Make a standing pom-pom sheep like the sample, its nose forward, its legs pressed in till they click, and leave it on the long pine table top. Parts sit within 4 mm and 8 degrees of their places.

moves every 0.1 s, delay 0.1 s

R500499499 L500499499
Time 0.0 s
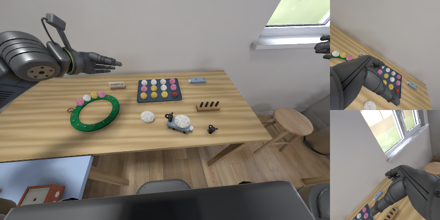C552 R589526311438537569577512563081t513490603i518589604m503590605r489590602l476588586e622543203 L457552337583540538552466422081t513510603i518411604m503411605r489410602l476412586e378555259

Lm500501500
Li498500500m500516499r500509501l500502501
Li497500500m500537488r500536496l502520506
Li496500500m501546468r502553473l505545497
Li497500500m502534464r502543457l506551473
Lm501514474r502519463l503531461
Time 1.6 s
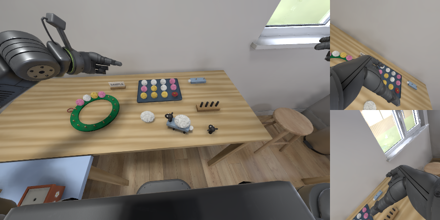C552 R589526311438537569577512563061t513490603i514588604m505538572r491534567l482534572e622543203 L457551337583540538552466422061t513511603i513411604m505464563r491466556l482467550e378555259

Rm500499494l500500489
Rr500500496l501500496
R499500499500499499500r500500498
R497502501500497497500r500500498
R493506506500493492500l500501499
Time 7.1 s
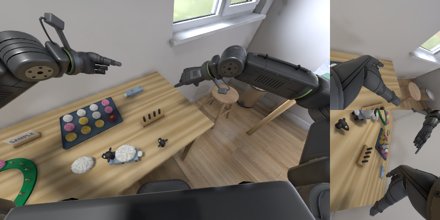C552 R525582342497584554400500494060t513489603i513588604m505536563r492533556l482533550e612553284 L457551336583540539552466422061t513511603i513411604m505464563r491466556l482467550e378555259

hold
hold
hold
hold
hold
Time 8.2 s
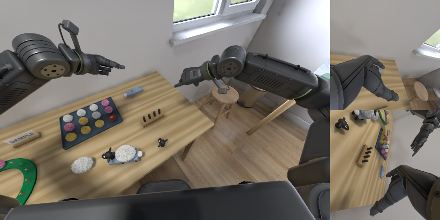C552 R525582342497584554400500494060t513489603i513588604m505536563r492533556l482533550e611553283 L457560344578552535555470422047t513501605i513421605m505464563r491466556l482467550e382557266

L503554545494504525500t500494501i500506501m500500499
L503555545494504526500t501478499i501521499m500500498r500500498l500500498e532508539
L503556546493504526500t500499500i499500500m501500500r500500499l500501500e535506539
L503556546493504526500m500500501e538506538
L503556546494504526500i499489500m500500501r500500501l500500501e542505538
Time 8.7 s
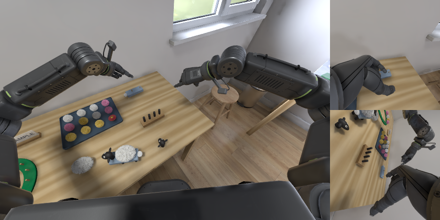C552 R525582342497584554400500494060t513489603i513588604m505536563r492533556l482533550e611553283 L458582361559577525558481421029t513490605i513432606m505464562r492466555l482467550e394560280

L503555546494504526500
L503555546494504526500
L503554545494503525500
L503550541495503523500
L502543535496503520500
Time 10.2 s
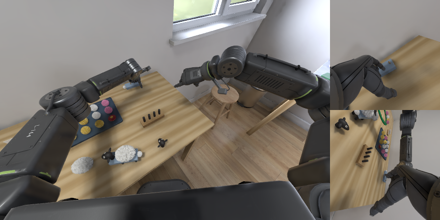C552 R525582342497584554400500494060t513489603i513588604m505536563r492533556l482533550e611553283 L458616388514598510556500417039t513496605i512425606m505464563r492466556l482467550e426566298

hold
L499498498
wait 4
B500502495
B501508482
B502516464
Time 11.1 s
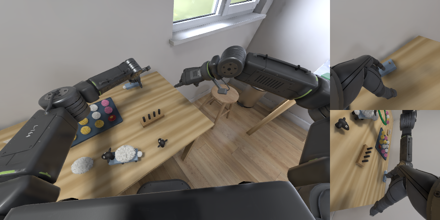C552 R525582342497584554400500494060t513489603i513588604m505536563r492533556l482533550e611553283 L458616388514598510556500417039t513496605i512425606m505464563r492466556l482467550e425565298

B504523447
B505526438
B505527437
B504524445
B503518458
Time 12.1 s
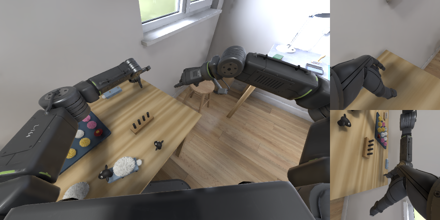C552 R525582342497584554400500494060t513489603i513588604m505536563r492533556l482533550e611553283 L458616388514598510556500417039t513496605i512425606m505464563r492466556l482467550e425565298

hold
L497499499
R499499499500497500500 L490499499500499500500
R500499499500494500500 L479499498500497500500
R500499499500489500500 L463500498500495500500
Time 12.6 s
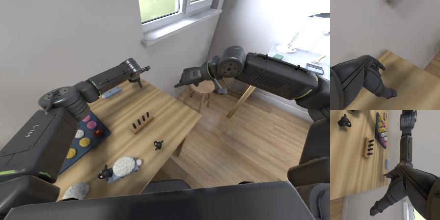C552 R525582342497584554400500494060t513489603i513588604m505536563r492533556l482533550e611553283 L457616388514598510557500418039t513496605i512425606m505464563r492466556l482467550e425565298

R500500500500485500500 L447500498500492500500
R500500500500484500500 L436500498500491500500
R500500500500485500500 L431500498500490500500
R500499500500488500500 L435500498500491500500e478496491
R500499500500491500500 L443500498500492500500e483495493
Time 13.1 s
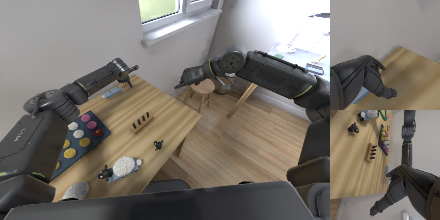C552 R525582342487584553403500477060t513489603i513588604m505536563r492533556l482533550e611555283 L439616388514598511564500423039t513496605i512425606m505464563r492466556l482467550e417566295

L457499499500494500500e489496494
L470499499501496500500
R500500499 L483499499
L492499498
L497499498500499500500
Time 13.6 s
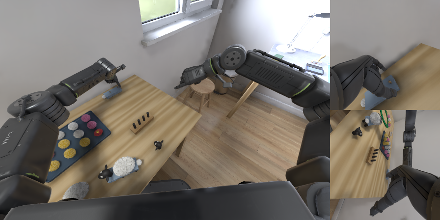C552 R524582342483584551405500469060t513489603i513588604m505536563r492533556l482533550e611555284 L422616388513598512570500428039t513496605i512425606m505464563r492466556l482467550e411565292

hold
hold
L500499499
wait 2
L500508498
L500516498500500501500
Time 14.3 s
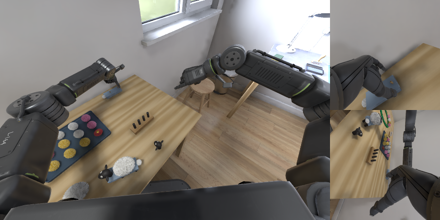C552 R524582342483584551405500469060t513489603i513588604m505536563r492533556l482533550e611555284 L421616388513598512570500429039t513496605i512425606m505464563r492466556l482467550e411565292

L500522498
L501523499
L501520499
L501517499
L500511499
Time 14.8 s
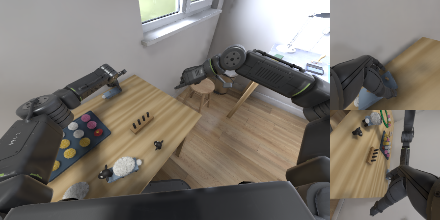C552 R524582342483584551405500469060t513489603i513588604m505536563r492533556l482533550e611555284 L422625388512599512570500429039t513496605i512425606m505464563r492466556l482467550e413569292

hold
hold
Lt500498500i500502500
Lt500495500i500504500
hold
Li500504500
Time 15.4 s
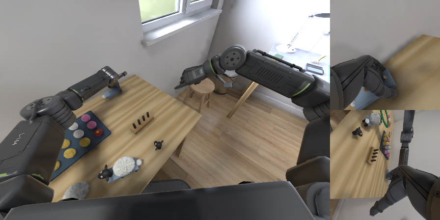C552 R524582342483584551405500469060t513489603i513588604m505536563r492533556l482533550e611555284 L422626388512599512570500429035t513493605i512428606m505464563r492466556l482467550e414570293

Lt500497500i500504500
Lt500497500i500504500
Lt500497500i500504500
Lt500496500i500505500
Lt500500499i500501500
Lt500495499i501505499m500500499r500500499l500500499
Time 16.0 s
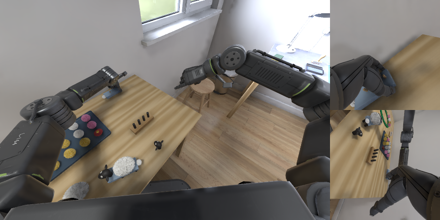C552 R524582342483584551405500469060t513489603i513588604m505536563r492533556l482533550e611555284 L422626388512599512570500429029t513490605i512433606m505464563r492466556l482467550e414570293

Lt500491499i501509499m500500497r500500497l500500498
Ll501500498
L500498498t501490499i501509499m500500497r500500497l501500498
L499490497m500500497l501499498
L498480496r500500498
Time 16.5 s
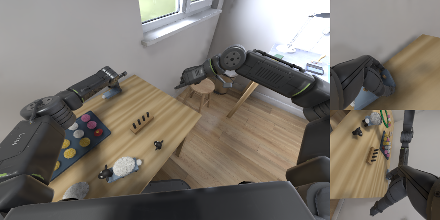C552 R524582342483584551405500469060t513489603i513588604m505536563r492533556l482533550e611555284 L422626388512599512570500429027t513489604i513434605m505464559r492466553l482467548e414570293

L495469494i500510499m500500497r500500498l500500498
L493462491
L489454487m500500497r500500498l500500498
L486449484e475476488
L485448483
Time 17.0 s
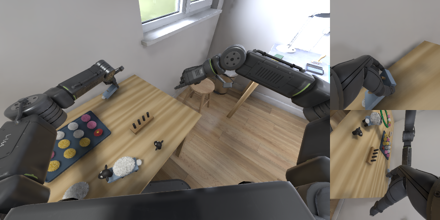C552 R524582342483584551405500469060t513489603i513588604m505536563r492533556l482533550e611555284 L419614385512599512571500429027t513489604i512435605m505463555r492467550l482466545e406564289

L489452483500501499500t500490499m500499499r500499499l500499499
L502462481502504495500
L517471478504508490500
L532482475506511486500
L542490472507514483500m500500499r500499499l500499499
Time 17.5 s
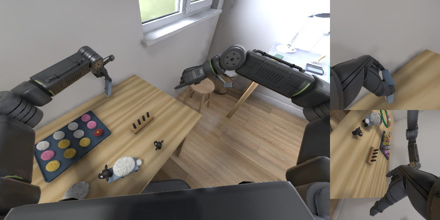C552 R524582342483584551405500469060t513489603i513588604m505536563r492533556l482533550e611555284 L419598378518597514567499426028t513489604i512435605m505463553r492466548l482465544e396558283

L548496471508515481500
L550498471508516480500e482511479
L551499471508517480500e484510480
L552499472509517480500e487511482
L553500472509517480500e490514484
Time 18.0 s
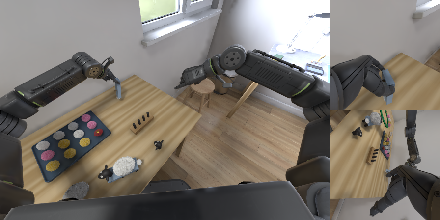C552 R524582342483584551405500469060t513489603i513588604m505536563r492533556l482533550e611555284 L438596368544588518550493414028t513489604i512435605m505463552r492465547l482464543e389562275

L553500472509517479500e492514486
L552500472508517479500
L553501472508517479500
L553501472508517479500
L552501473509516480500
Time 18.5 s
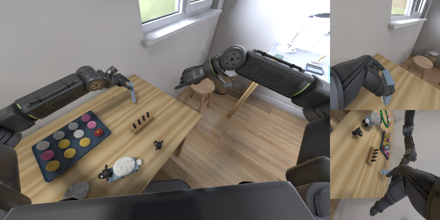C552 R524582342483584551405500469060t513489603i513588604m505536563r492533556l482533550e611555284 L459596358568571515528493404028t513489604i512435605m505463552r492465547l482464543e387568270

L548500475508515481500
L543501477507513483500
L533500482506511487500
L524500487504508491500
hold
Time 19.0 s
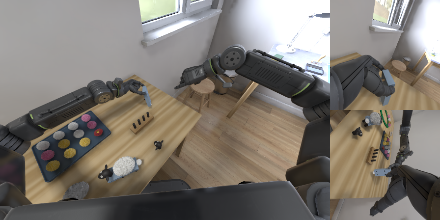C552 R524582342483584551405500469060t513489603i513588604m505536563r492533556l482533550e611555284 L475596350584554508510498401028t513489604i512435605m505463552r492465547l482464543e388574269

L507500495501502497500
hold
L501499498
hold
hold
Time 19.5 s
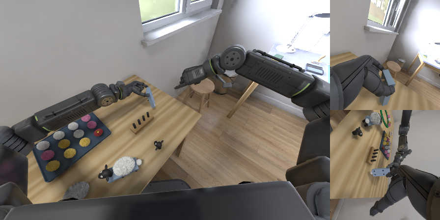C552 R524582342483584551405500469060t513489603i513588604m505536563r492533556l482533550e611555284 L479596348586550505506500400028t513489604i512435605m505463552r492465547l482464543e389575269

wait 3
L500500500
hold
hold
L500499499
hold
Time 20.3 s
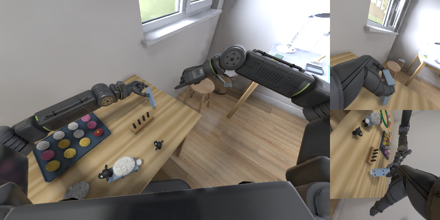C552 R524582342483584551405500469060t513489603i513588604m505536563r492533556l482533550e611555284 L479596348586550505506500400028t513489604i512435605m505463552r492465547l482464543e389575269

hold
R492502494t500505501i499494501 L502502499500500497500t500481497i503519496m500500501l501501501
R482506489t500511501i499489501 L504505499501500493500t502469492i505530490m500500502r500500501
R466512480t500512501i500488500 L505511499501500489500t503463488i505536486m500500501r500499500
R454517474t500513500i500492499 L503516498501499488500
R444521468t500512500i500492499e476506523 L493518498t506462487i501536485m500500499l500500499
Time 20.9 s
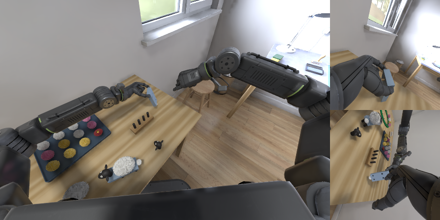C552 R518585339483584551405500469042t513501605i513574606m505536563r492533556l482533550e609556286 L480597348590544506506500400026t509487604i516436605m505463554r492464548l482465544e389577269

R439522465t500512500i500489500e469506527 L481518497500500495500t508463487i502536485
R437523463t500512500i500488500e463508529 L471517497500500500500t509463487r499500499e485472495
R436524463t500510500i500489500 L466517496500500504500e484464497
R437524463t500508500i500495500 L465520496499500508500e486466497
R437524463t500502500i500496500 L466521497499500510500e489478494
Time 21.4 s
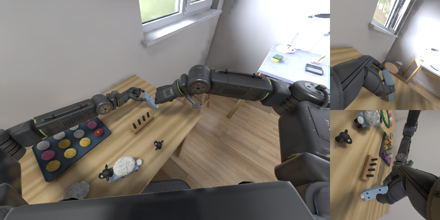C552 R495594327484584552405501469017t513518605i513560605m505536563r492533556l482533550e598559296 L472604347591540506506500400026t513488604i513436605m505463553r491464547l482465543e386574267

R437524463i500499500 L469523497499500512500e493489494
R438523464t500508498i501490498m500501499r500501499 L472526497499500513500e495496493
R444522467t500502500i500499500m500501500 L476528497499500514500e498499497
R452520472t501511497i501489497m500500499r500500499l500500499 L479530497499500515500
R467518479t500498501i499503501m500500501l500499500 L483527498499500514500t500462487i506535486
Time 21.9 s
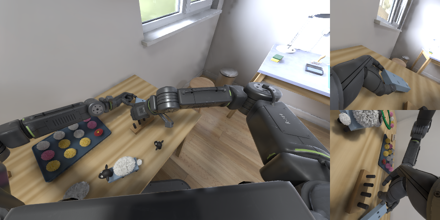C552 R472603314484584551405500469009t513524604i513554605m505537562r492534555l482533550e576567305 L461615347584554505506500400026t516488604i512436605m505463553r491464547l482465543e383568264

R480515487 L488524498499500512500
R491510493l500500501 L492519498499500510500
Rr500500501 L495515499500500508500
Rm500500499
hold
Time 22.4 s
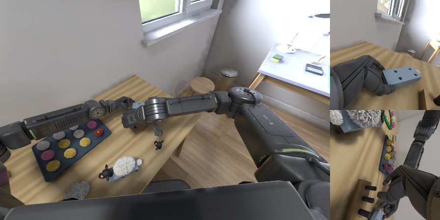C552 R464608310483584551405500469011t513522605i513556606m505537563r492534555l482533550e567572307 L456624346575565505506500400026t515488605i513436605m505463553r491464547l482465543e383569264

L500503499
hold
L500502499499499501500t499462487i505536486
hold
hold
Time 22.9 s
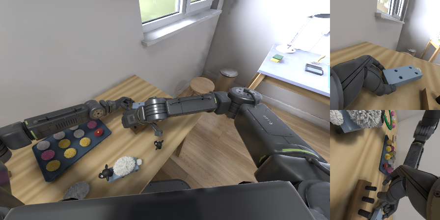C552 R464608310483584551405500469012t513522605i513556606m505537562r492534556l482533550e566573307 L455624347574567505506500400026t516488605i513436605m505463553r491464547l482465543e383570264

hold
hold
hold
Lt497462487
hold
hold
